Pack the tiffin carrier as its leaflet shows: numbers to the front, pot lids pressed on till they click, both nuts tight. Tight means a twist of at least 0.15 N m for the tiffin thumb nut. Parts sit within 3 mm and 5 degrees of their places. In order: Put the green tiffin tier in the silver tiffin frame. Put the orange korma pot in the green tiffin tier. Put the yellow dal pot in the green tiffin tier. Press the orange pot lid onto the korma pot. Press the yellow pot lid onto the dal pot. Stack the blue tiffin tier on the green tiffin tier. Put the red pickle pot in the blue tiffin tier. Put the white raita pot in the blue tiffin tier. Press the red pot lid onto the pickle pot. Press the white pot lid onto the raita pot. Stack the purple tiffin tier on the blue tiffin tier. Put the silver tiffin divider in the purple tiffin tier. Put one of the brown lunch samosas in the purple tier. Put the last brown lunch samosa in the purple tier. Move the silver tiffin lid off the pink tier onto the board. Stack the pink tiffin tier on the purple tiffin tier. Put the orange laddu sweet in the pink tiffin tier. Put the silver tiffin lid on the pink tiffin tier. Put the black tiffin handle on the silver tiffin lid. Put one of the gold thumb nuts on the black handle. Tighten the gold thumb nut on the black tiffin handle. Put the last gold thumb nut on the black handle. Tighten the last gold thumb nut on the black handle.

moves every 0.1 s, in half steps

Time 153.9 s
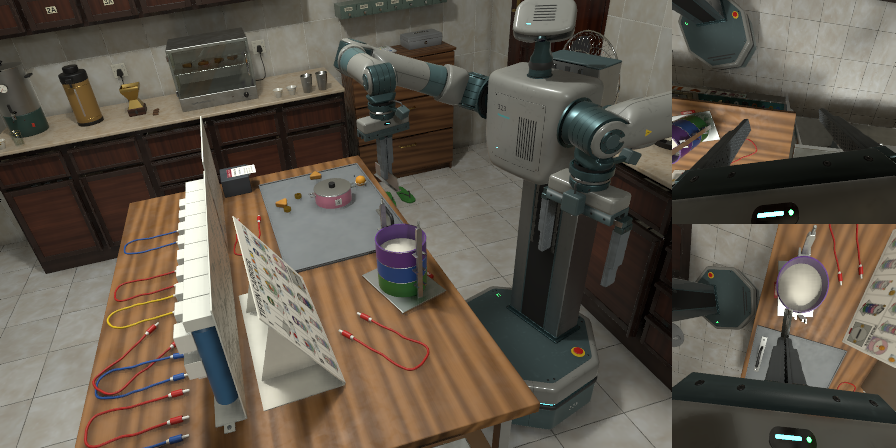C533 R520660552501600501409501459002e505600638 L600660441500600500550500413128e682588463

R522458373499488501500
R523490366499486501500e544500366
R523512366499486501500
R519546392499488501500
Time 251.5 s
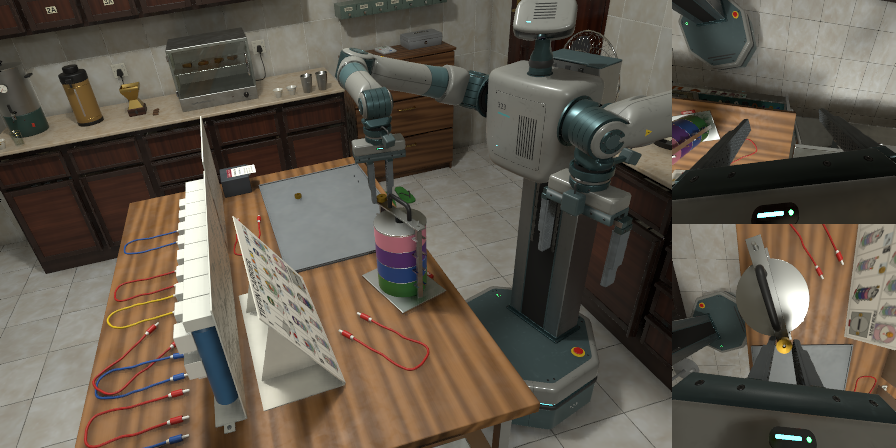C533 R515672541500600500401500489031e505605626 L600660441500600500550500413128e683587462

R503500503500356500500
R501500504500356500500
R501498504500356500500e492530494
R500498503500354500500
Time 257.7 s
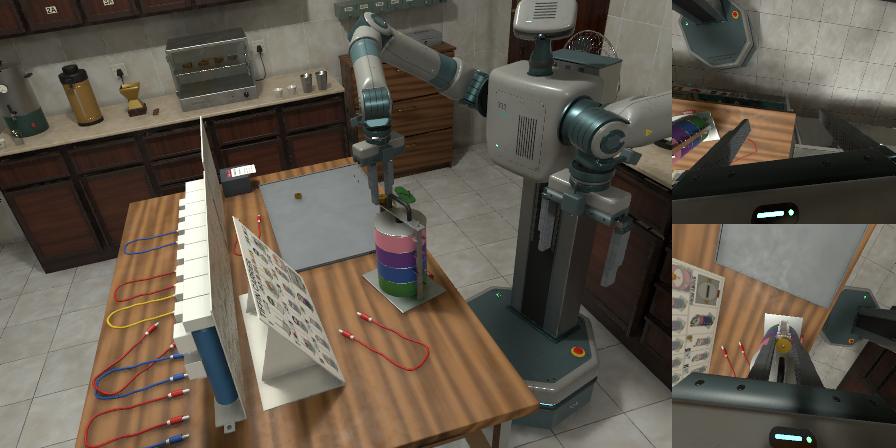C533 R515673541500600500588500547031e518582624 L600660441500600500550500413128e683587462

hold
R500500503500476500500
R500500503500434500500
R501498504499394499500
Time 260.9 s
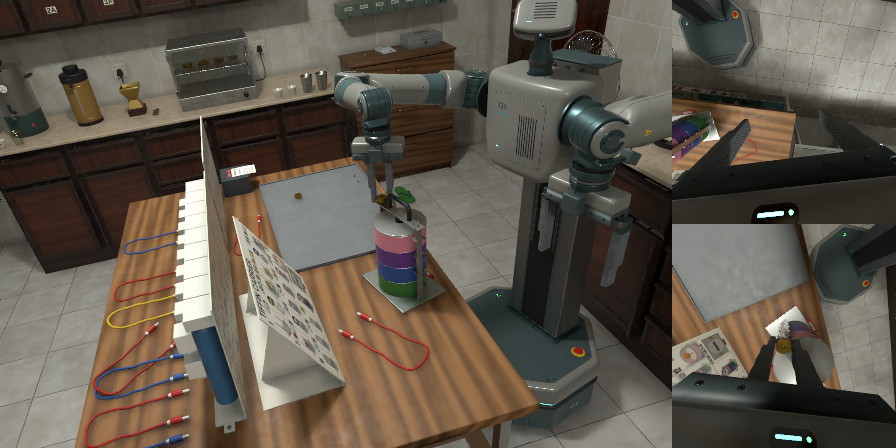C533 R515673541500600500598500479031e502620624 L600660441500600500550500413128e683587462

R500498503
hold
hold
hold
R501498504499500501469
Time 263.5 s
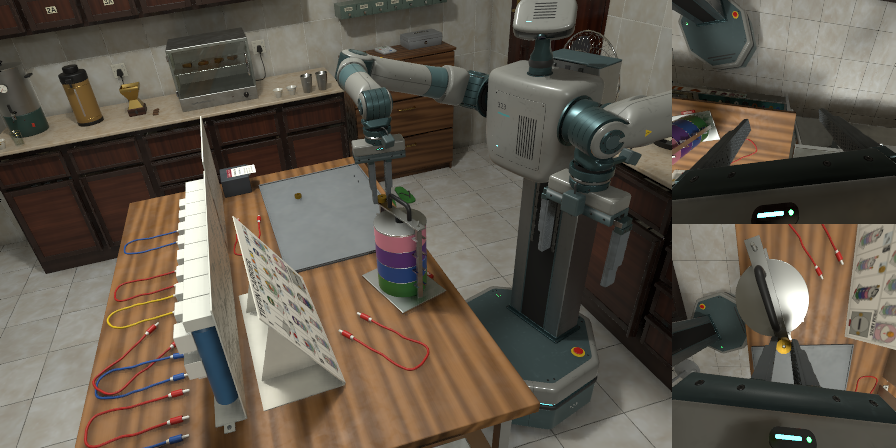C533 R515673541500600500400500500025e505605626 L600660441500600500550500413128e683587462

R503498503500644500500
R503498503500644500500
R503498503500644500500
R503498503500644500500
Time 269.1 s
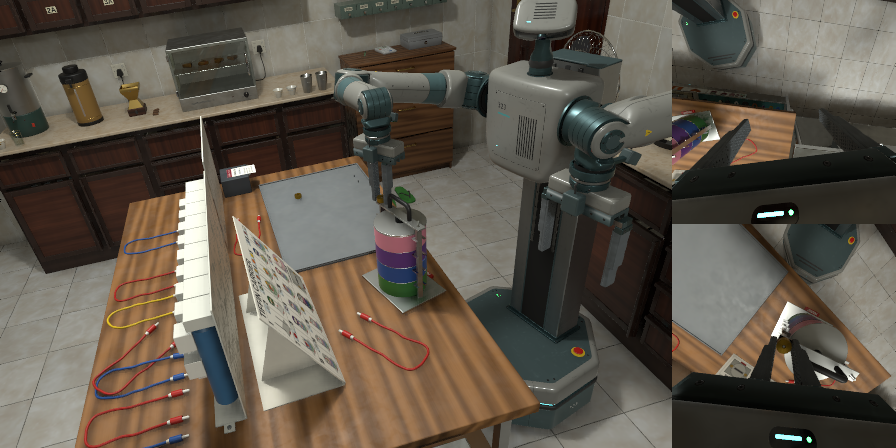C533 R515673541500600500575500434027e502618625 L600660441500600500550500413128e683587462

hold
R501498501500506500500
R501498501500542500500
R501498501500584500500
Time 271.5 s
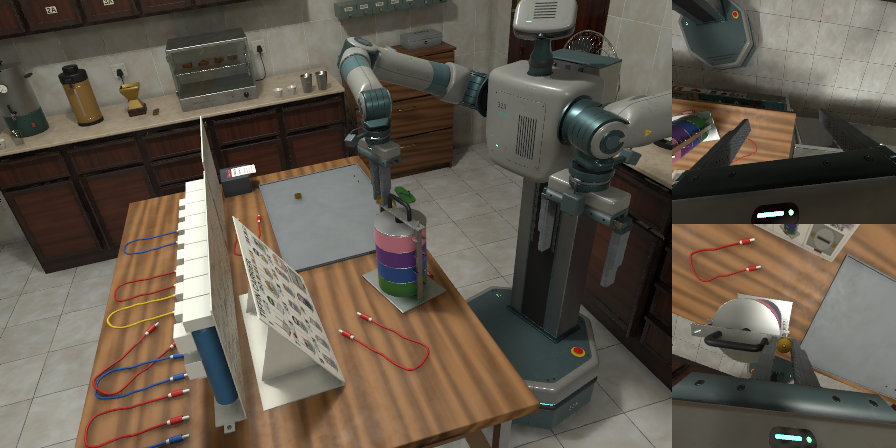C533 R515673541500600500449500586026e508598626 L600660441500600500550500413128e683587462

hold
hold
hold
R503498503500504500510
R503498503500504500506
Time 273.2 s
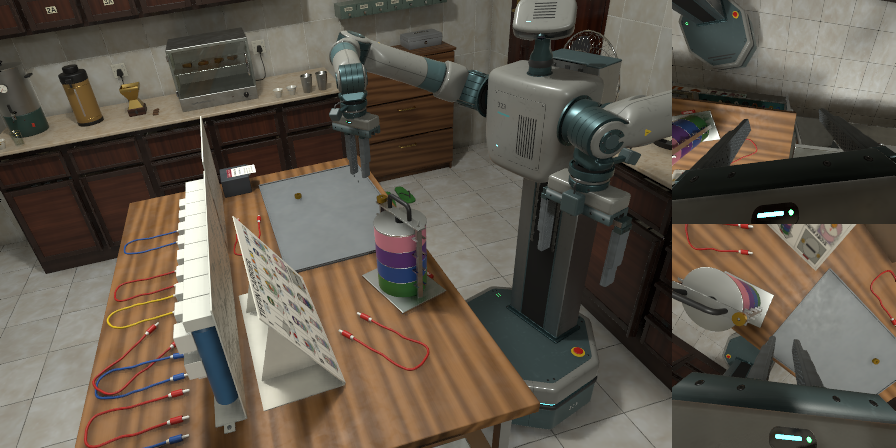C533 R500662565500600500424500565032e504597650 L600660441500600500550500413128e683587462

R432498618500450500500e488532601
R432500618500450500500e492530597
R432508618501450499500
R434524616503450500500
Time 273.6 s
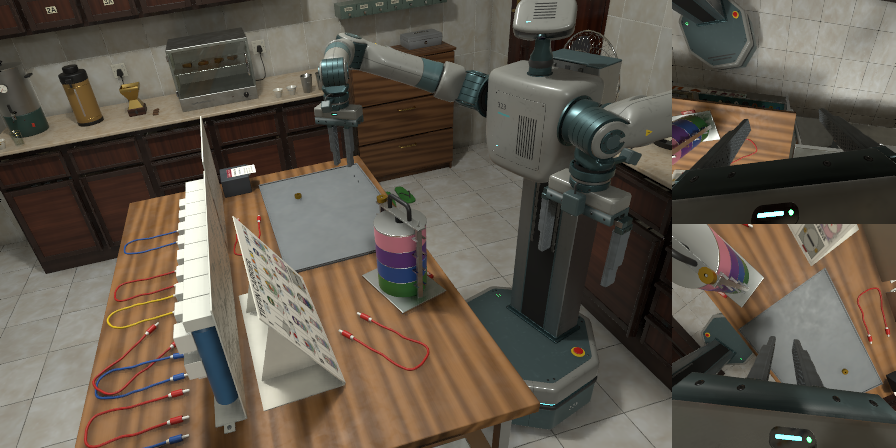C533 R489662583500600499409500542032e503602667 L600660441500600500550500413128e683587462

R434542614501450501500
R435558612501452501500
R435568609500452500500
R435574609500454500500e506558579
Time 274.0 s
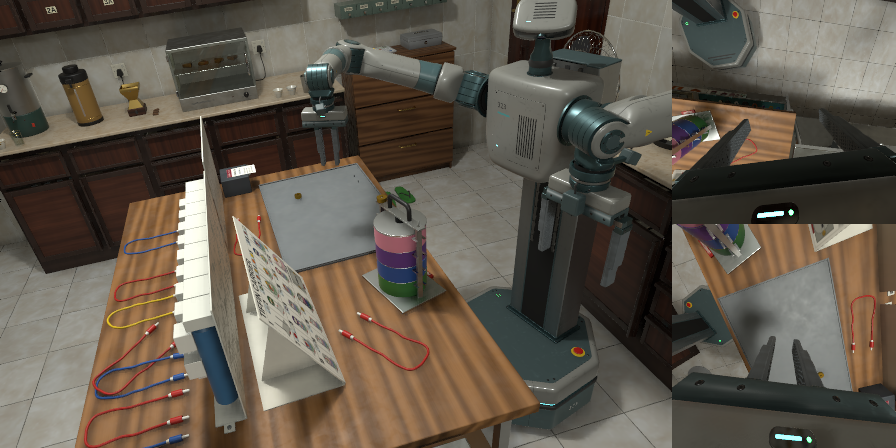C533 R479670600500600500401500516032e502611682 L600660441500600500550500413128e683587462

R435578609500454500500e510554578
R437578608500454500500
R438578610501452501500
R437576608501452501500
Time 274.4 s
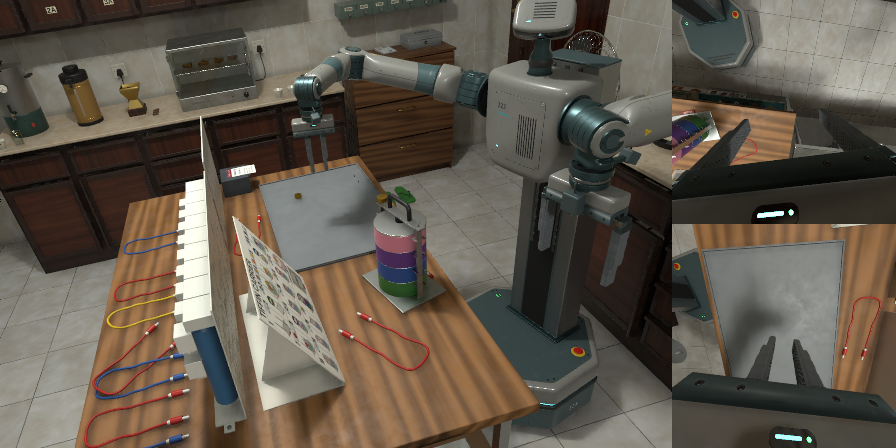C533 R468683617501600500401501490032e504620695 L600660441500600500550500413128e683587462

R438576610501452501500
R437576608500454500500
R437578608500454500500
R437578608499454501500e516536540
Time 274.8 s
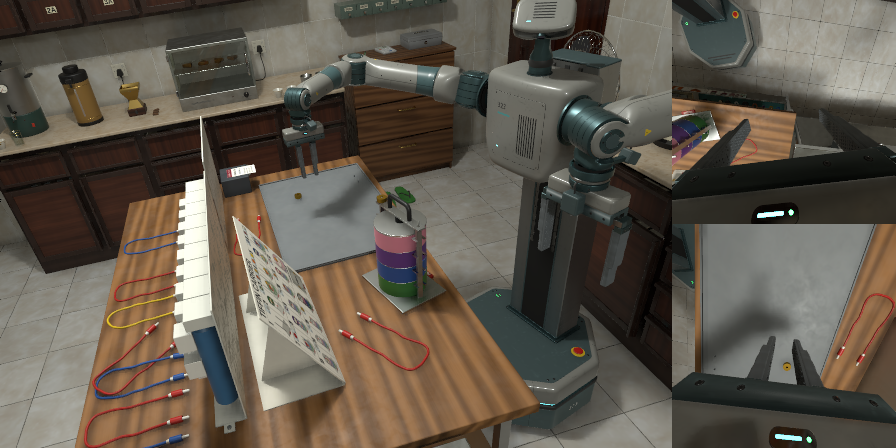C533 R457696634501600500407501464032e507628704 L600660441500600500550500413128e683587462

R439578608500452503500
R438576607500452503500
R441574604501454501500
R444572596501458501500
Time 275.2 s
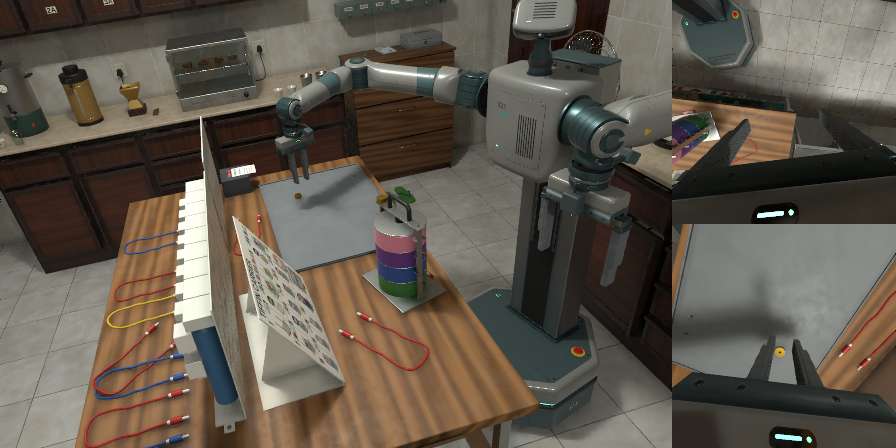C533 R447708651501600500419500441032e509634710 L600660441500600500550500413128e683587462

R455566578501466501500
R470556553501478501500
R485540528500488503500
R495522513
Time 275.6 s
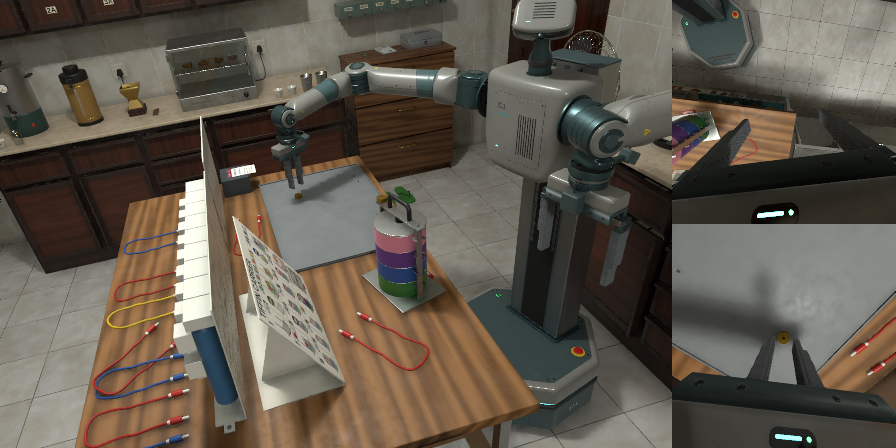C533 R441717661501600500429501430032e509638711 L600660441500600500550500413128e682587462

hold
hold
hold
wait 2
R501498499
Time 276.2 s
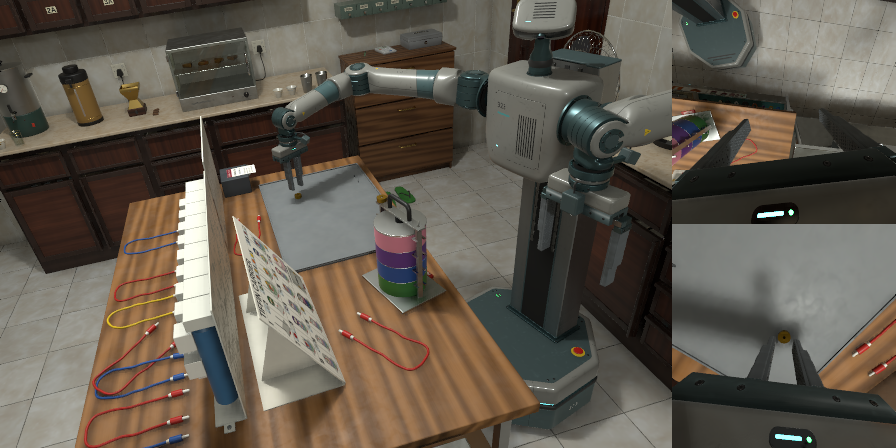C533 R441719662500600500429500429032e510639711 L600660441500600500550500413128e682587462

R503498497
hold
hold
hold
hold
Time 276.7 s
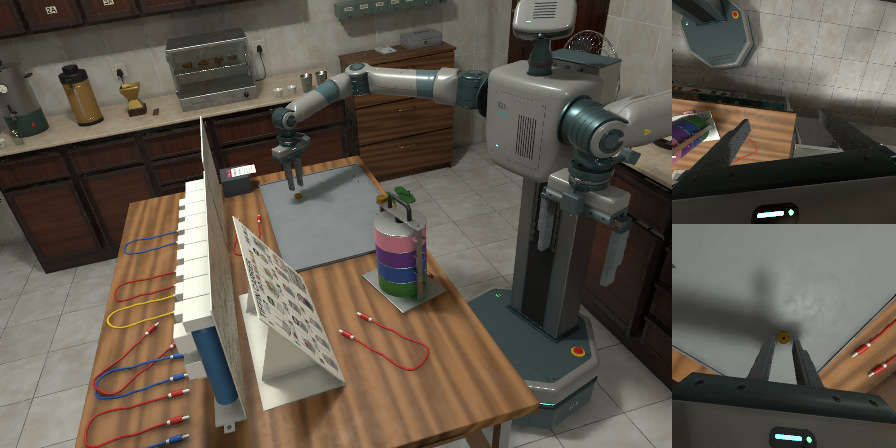C533 R441719661500600500429500429032e510639711 L600660441500600500550500413128e682587462

R501496501500500500508
hold
hold
R503498500
R503506500
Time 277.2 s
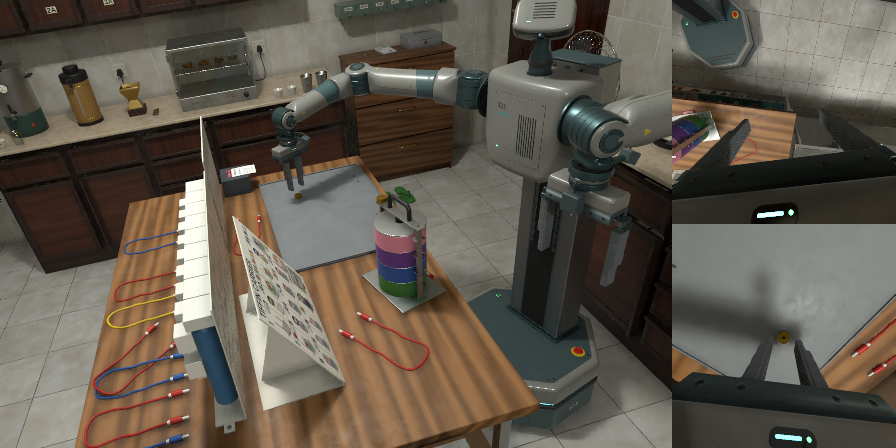C533 R441719662500600500429500429040e509639711 L600660441500600500550500413128e682587462

R503522500
R503538500
R503550500
R501550501
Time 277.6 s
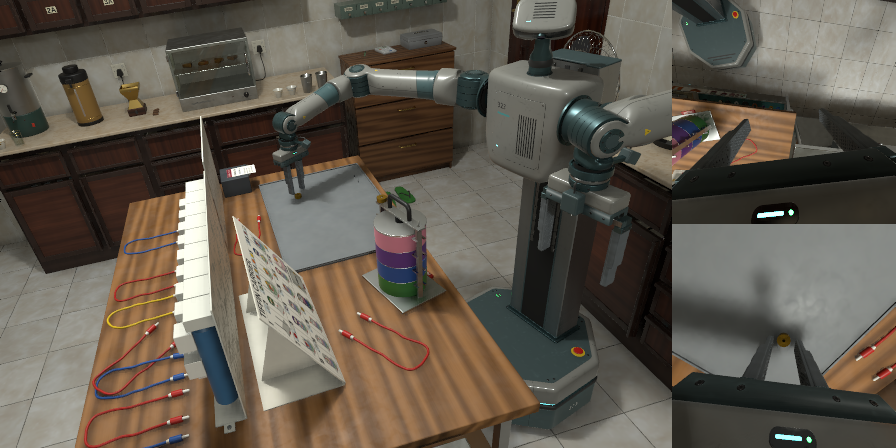C533 R441724661500600500429500429040e509640710 L600660441500600500550500413128e682587462

R501542501
R501528501
hold
hold
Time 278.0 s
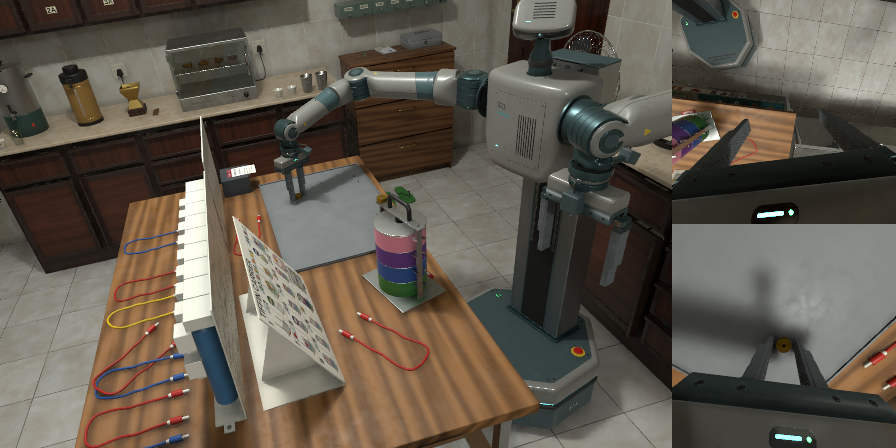C533 R441730662500600500429500429040e509643710 L600660441500600500550500413128e682587462

R503500500
hold
hold
R503498500500500500460
hold
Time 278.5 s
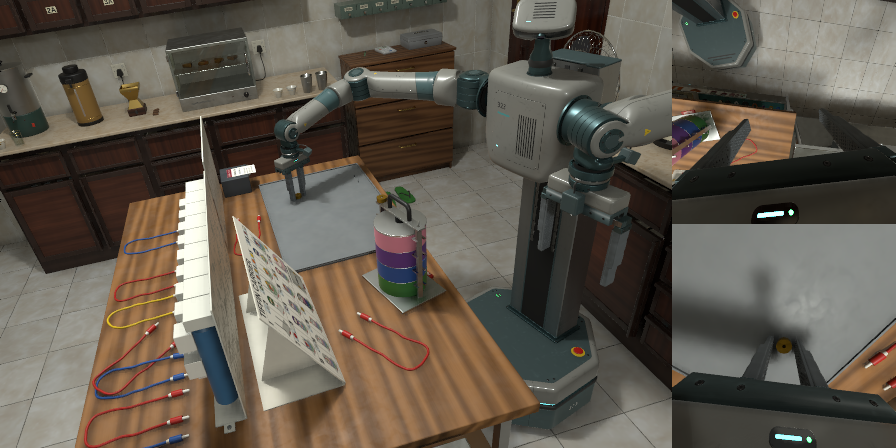C533 R441731662500600500429500429040e509643710 L600660441500600500550500413128e682587462

hold
hold
R504488496500496500500
R509470486500492500500e497484494 Le494498500
R521448467500486500500
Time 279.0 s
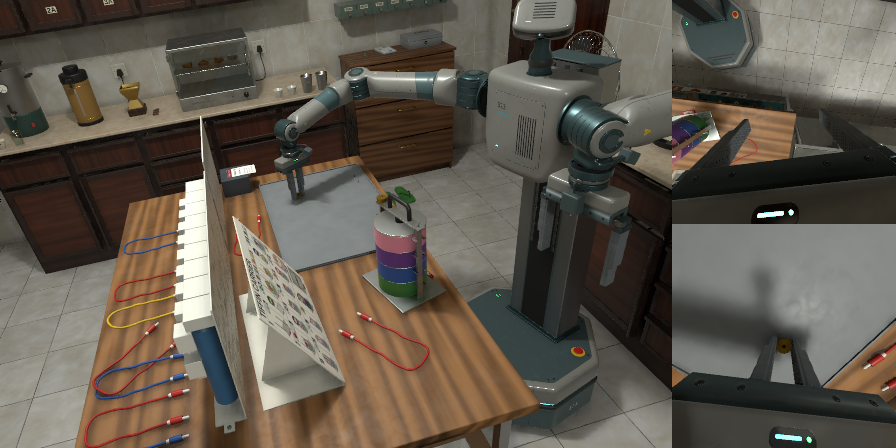C533 R441730661500600500430500428027e509642710 L600660441500600500550500413128e682587462

R535430443500478500500
R548420422500468500500
R556416410500462500500
R562416402501458499500
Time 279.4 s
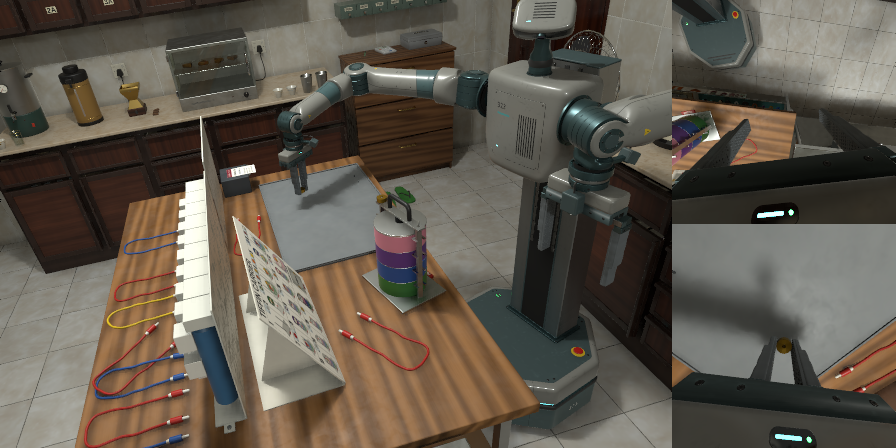C533 R447718650499600500442500418027e508637709 L600660441500600500550500413128e682587462

R563416400500458497500e484462465
R563416398500456497500
R563416398499456499500
R565416396500456500500
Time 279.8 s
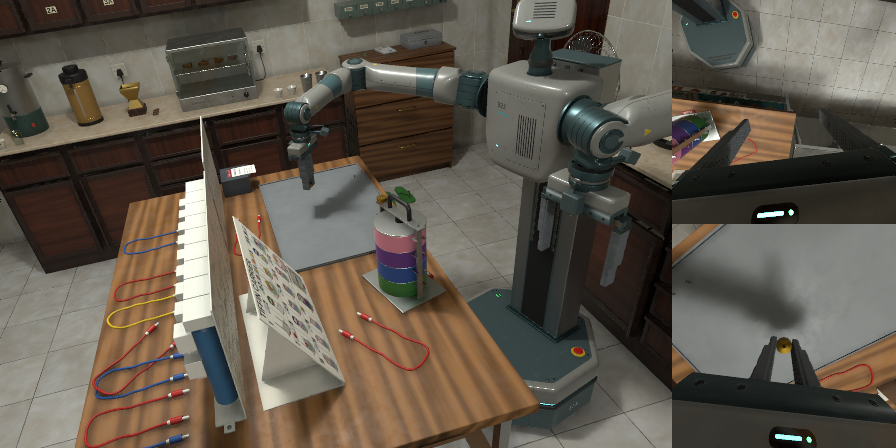C533 R457705634500600500463500407027e506631704 L600660441500600500550500413128e682587462

R565416396500458500500
R565416396500458500500
R565418399499456499500e478456430
R563416398499456499500e481452427
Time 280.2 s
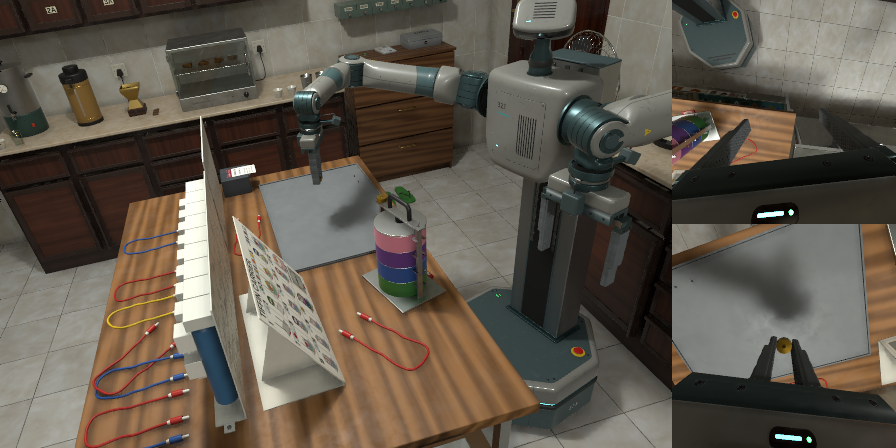C533 R467692617500600500486500401027e503625695 L600660441500600500550500413128e682587462

R563418398499456499500e482452419
R565416396500456500500e485452416
R566416398500458500500e486452409
R563416398500458500500e489452406
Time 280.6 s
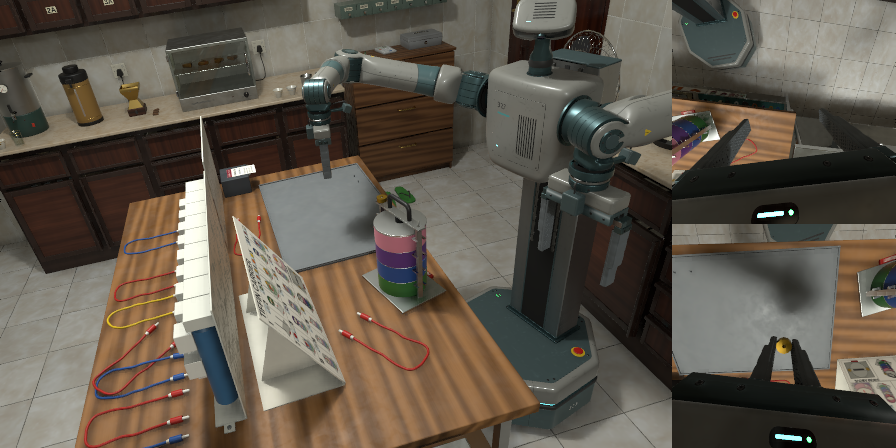C533 R476680602500600500508500400027e500617682 L600660441500600500550500413128e682587462

R565418399500456500500e492456403
R563418398499456499500e497454399
R565422396499456499500e502452397
R566424395499456499500e505456391
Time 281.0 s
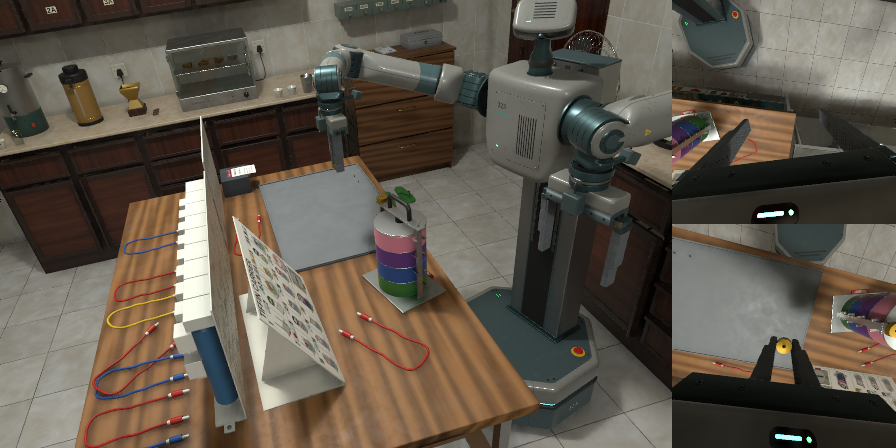C533 R486667586500600500532500405027e500609667 L600660441500600500550500413128e683587462

R569432392500454500500e510460387
R569442389500452500500e511468383
R571452385500450500500e516472379
R572464384500450500500e520480378
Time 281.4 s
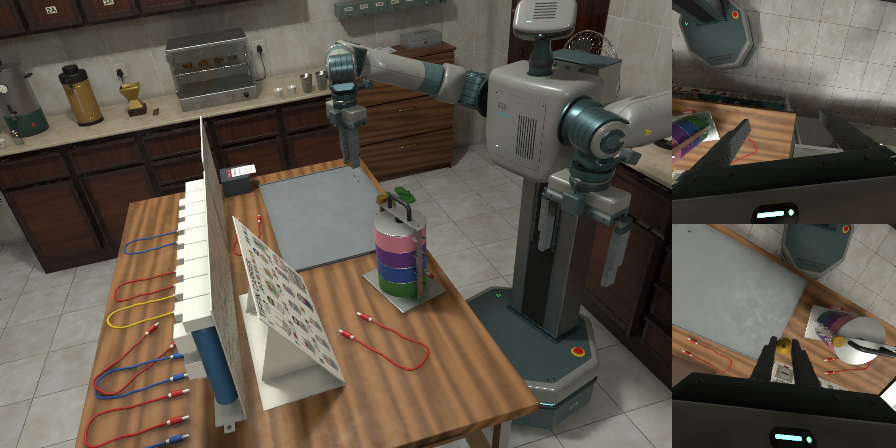C533 R497657568500600501555500416027e502603649 L600660441500600500550500413128e683587462

R572474384499450501500e523486378
R574484382497450500500e527494379
R574490382497450500500
R572496384497450500500
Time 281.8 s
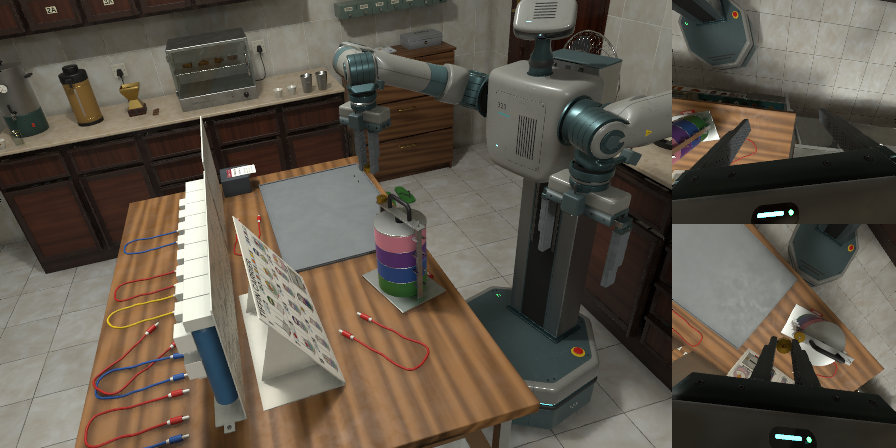C533 R509653546500600501578500437027e506601630 L600660441500600500550500413128e683587462

R572498384499450501500
R572500384499450501500
R574500382499450501500
R574506382499450499500
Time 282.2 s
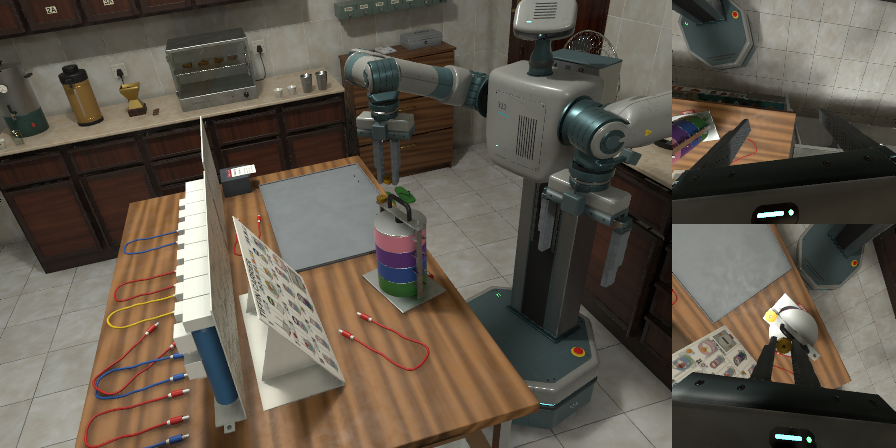C533 R521653527500600501592500461027e513602610 L600660441500600500550500413128e683587462

R574514385499450499500e570514378
R566534395499456501500
R556554413499464501500
R540566438499474501500
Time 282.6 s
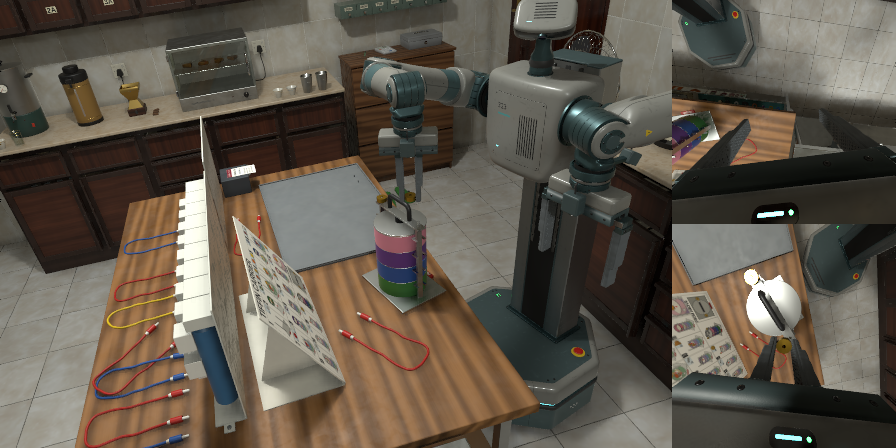C533 R532657509500600501599500486027e524605592 L600660441500600500550500413128e682587462

R522562465497484500500
R509544486
R504524499
hold
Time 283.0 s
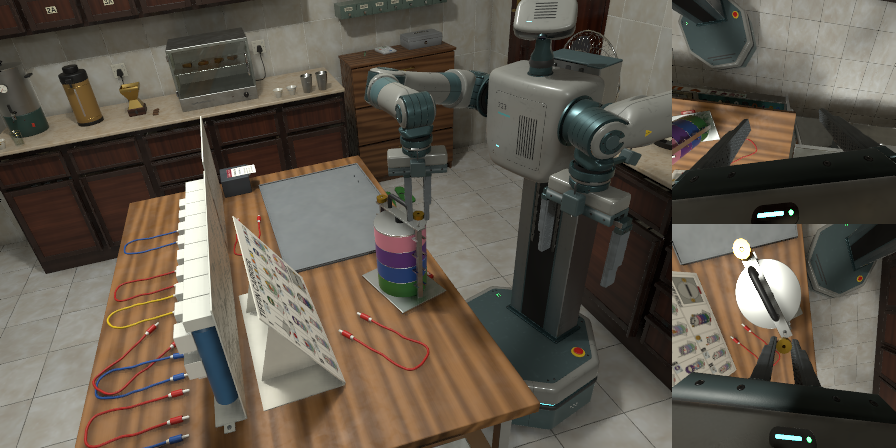C533 R534666504500600500600500493027e525610588 L600660441500600500550500413128e682587462

hold
hold
hold
hold
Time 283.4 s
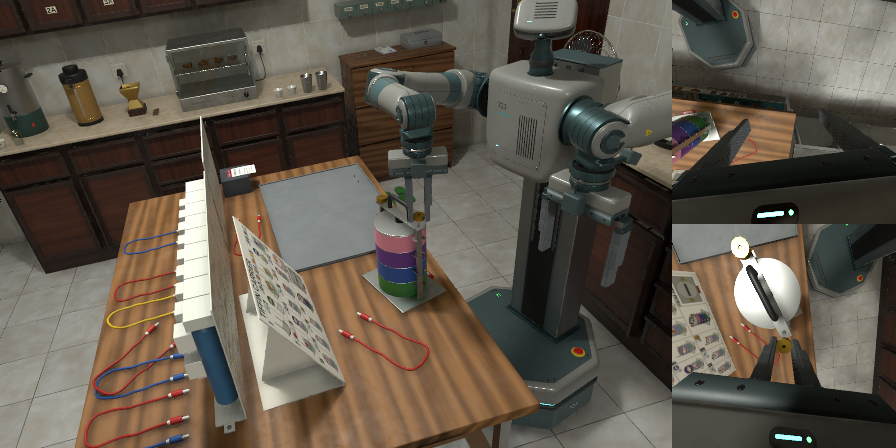C533 R535666504500600500600500493027e524610588 L600660441500600500550500413128e683587462

hold
R500498506
R500498508
hold
hold
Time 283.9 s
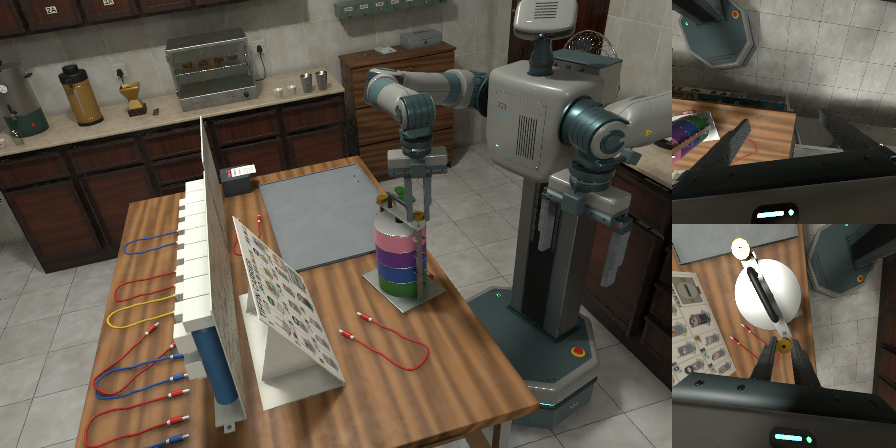C533 R534666505500600500600500493027e524610589 L600660441500600500550500413128e682587462

hold
hold
R501498510 Le493510501
R502500517500498500500
R503504521
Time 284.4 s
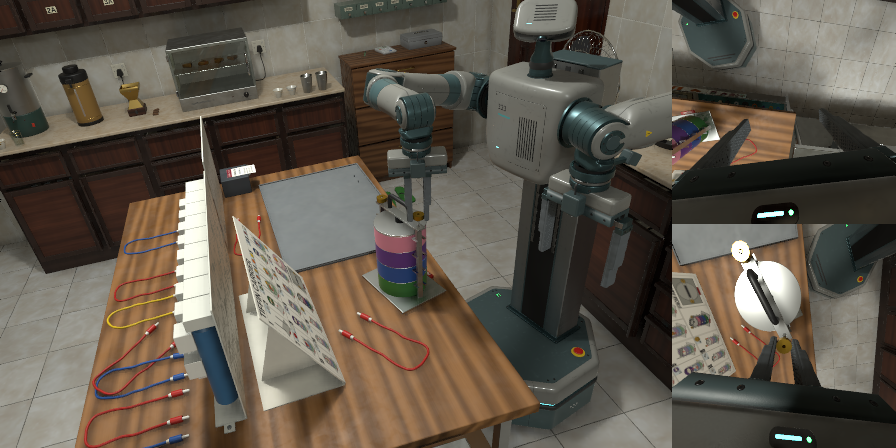C533 R534667506500600500600500493027e524611590 L600660441500600500550500413128e682588463

R502508520
R502516514
R501522510
R501524504
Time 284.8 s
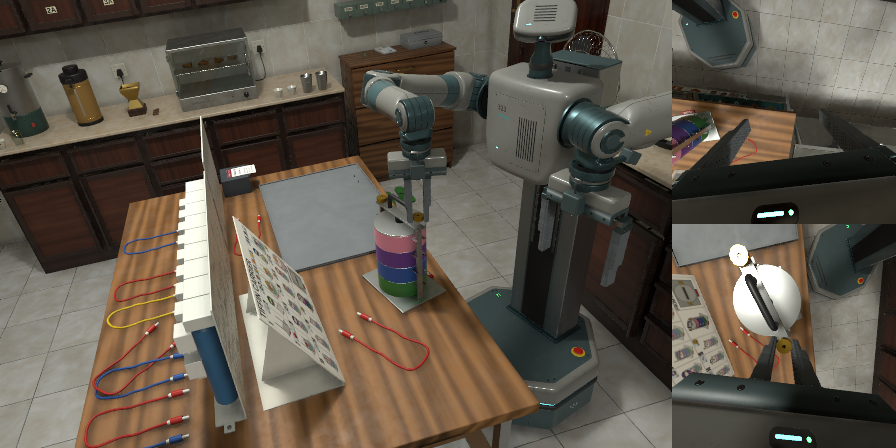C533 R535669508500600500600500494027e522612591 L600660441500600500550500413128e682588463

R501524504
hold
R501508504
hold
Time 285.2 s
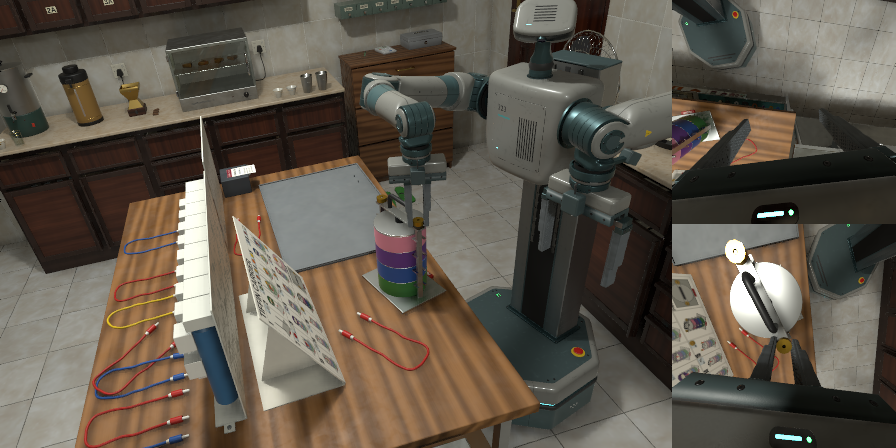C533 R535672508500600500600500494027e521614592 L600660441500600500550500413128e682588463

hold
hold
R501500504500546500500
R501500504500592500500
R501500504500628500500
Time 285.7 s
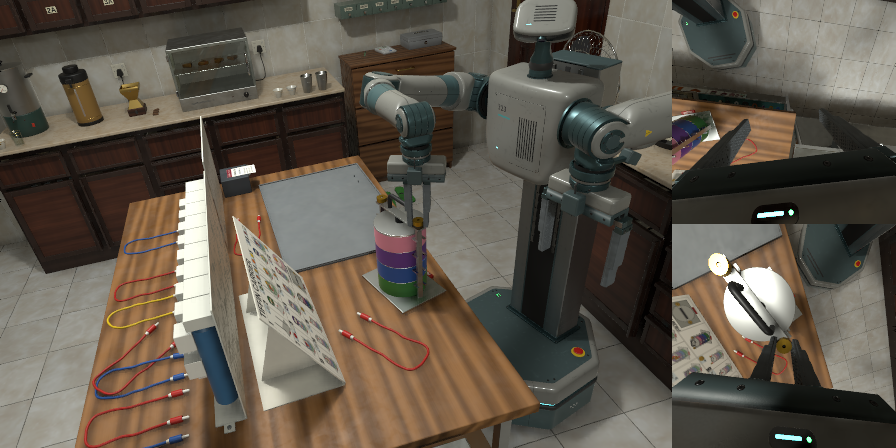C533 R535672508500600500594500466027e521614592 L600660441500600500550500413128e682588463

R501500504500640500500
R501500504500644500500e510478496
R501498504500646500500
R501498504500648500500
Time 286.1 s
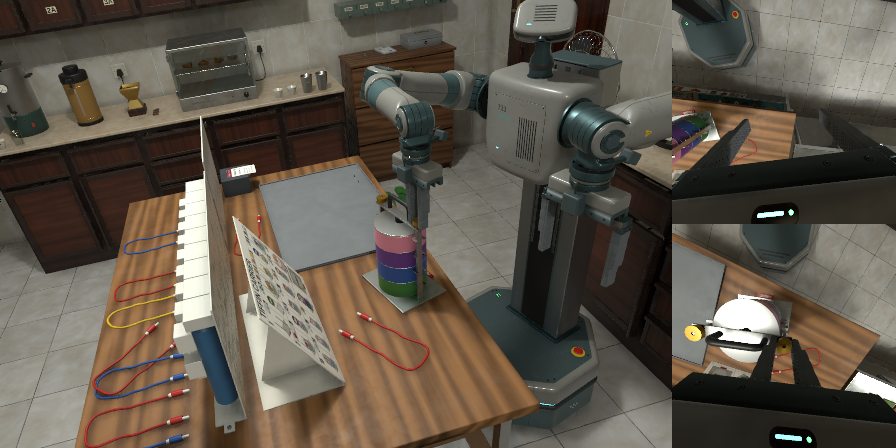C533 R534672508500600500551500414027e522610592 L600660441500600500550500413128e682588463

R501498504500648500500
R501498504500648500500
R501498504500648500500
R501498504500648500500e517472495
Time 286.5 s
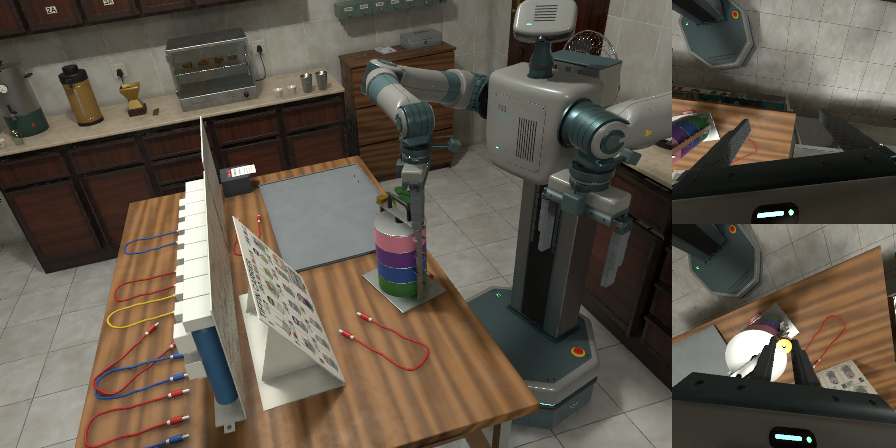C533 R534672508500600500462500408027e523606593 L600660441500600500550500413128e682588463

R501498504500648500500
R501498504500648500500
R501498504501648499500
R501498504501648499500
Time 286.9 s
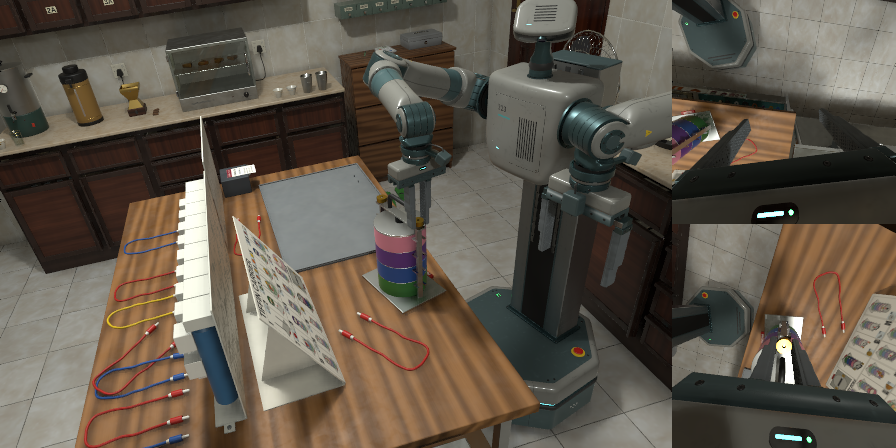C533 R534672508500600500406500465027e526601593 L600660441500600500550500413128e682588463

R501498504500648500500e523470490
R501498504500648500500
R501498504500648500500
R501498504500648500500
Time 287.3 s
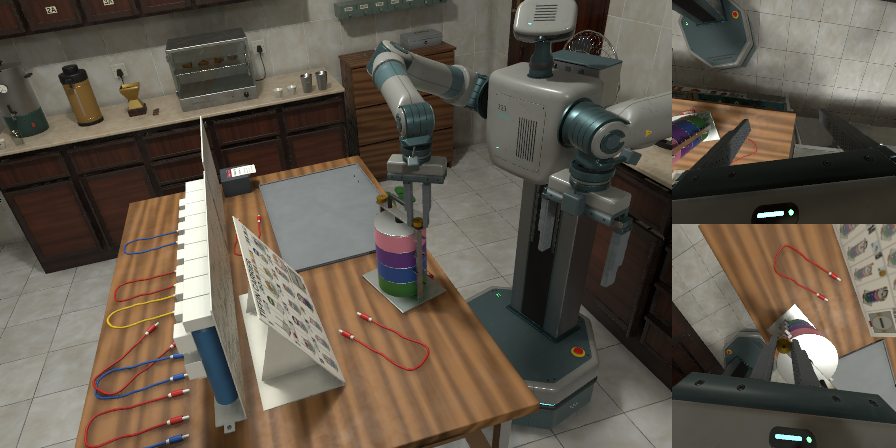C533 R534672508500600500406500535027e529596593 L600660441500600500550500413128e682588463

R501498504500648500500e533468488
R501498504500648500500
R501498504500648500500
R501498504500648500500
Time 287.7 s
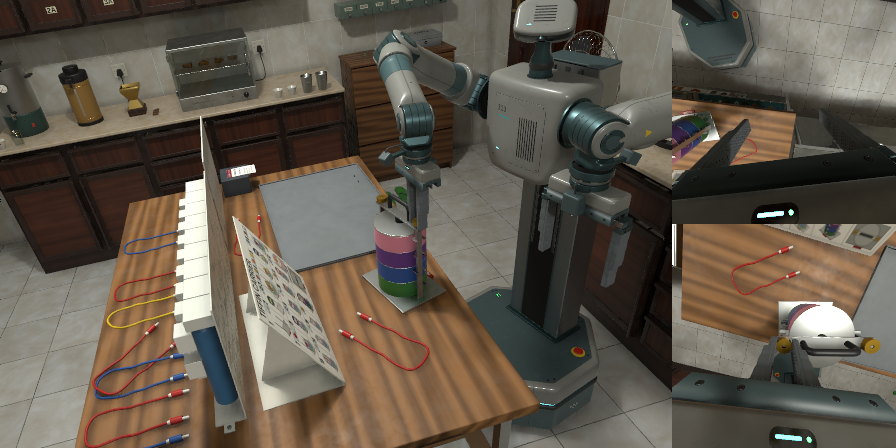C533 R534672508500600500471500596027e534590592 L600660441500600500550500413128e682588463

R501498504500648500500
R501498504500648500500
R501498504500648500500e546470482
R501498504500646500500
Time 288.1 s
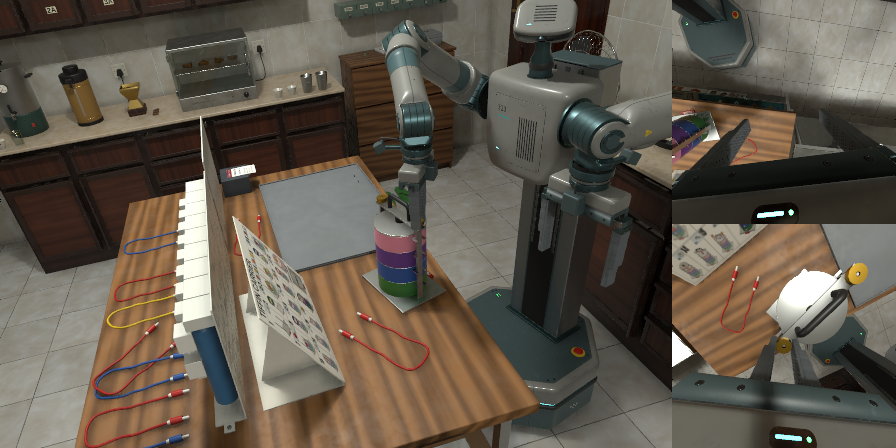C533 R534672508500600500551500586027e540584591 L600660441500600500550500413128e682588463

R501498504500640500500
R501498504500602500500
R501498504500558500500
hold
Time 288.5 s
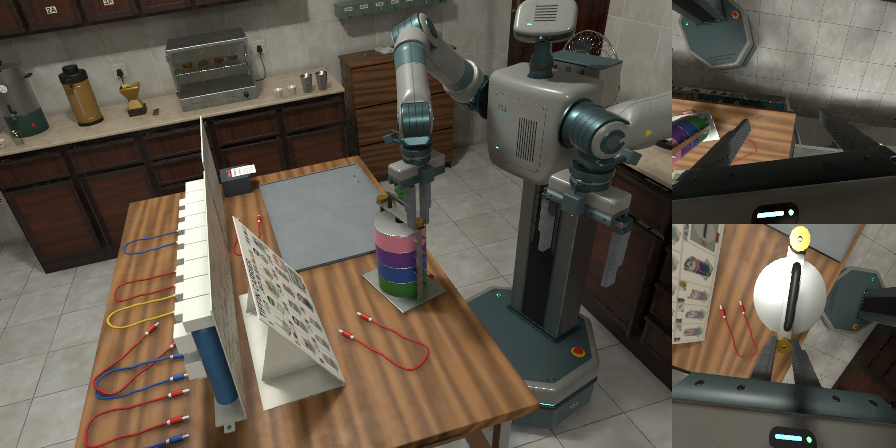C533 R534672508500600500587500550027e546580589 L600660441500600500550500413128e682588463

hold
hold
hold
R501498504500500500510
R501498504500500500505
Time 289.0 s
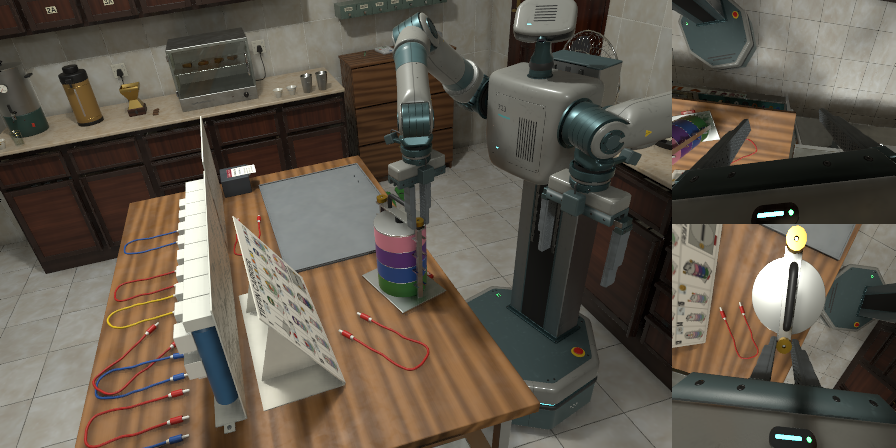C533 R534672508500600500588500547027e546580589 L600660441500600500550500413128e682588463

hold
hold
R500498503500478500500e479520498
R501498501500436500500e446546507
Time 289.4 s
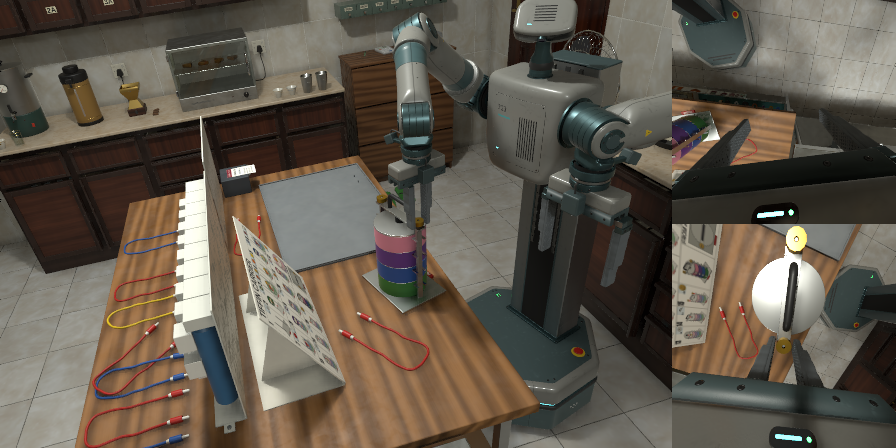C533 R535672508500600500587500549032e546580589 L600660441500600500550500413128e682588463

R500498503500396500500
R498498504500372500500
R498498504500364500500
R500498503500362500500
